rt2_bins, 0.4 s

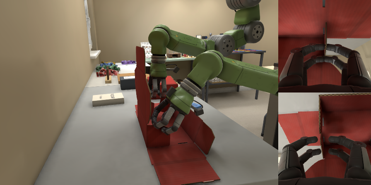R 509 -95 95, 8 0 -100, -1 100 0, 24, tips 18 -23 130, 18 17 129, -18 17 129, -18 -17 129. L 556 137 67, 64 0 -76, 0 100 0, 0, tips 18 8 130, 18 -6 130, -18 -5 129, -18 5 129. Base. Camera 666 674 346, -11 -96 -28, -99 12 -4

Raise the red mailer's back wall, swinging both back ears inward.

0 128 123 83 128 128 128 212 128 131 128 128 125 128 128 125 128 128 132 128 128 128 128 128 128 128 255 128 128 128 128 128 128 128 128 128 128 128 128 128 128 128
